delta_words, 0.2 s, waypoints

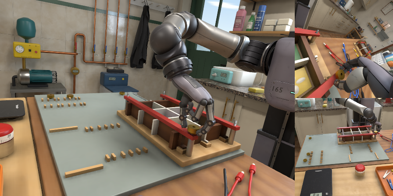R 120 160 408, 0 100 1, 76 1 -65, 28, tips 13 20 104, 20 60 106, 5 59 106, -8 36 47. Base. Camera 261, 3 25 97, 99 -12 0

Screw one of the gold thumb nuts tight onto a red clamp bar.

R near 1 ccw 32 open 1t500499500i500500500m500501500r500499501 B500500500
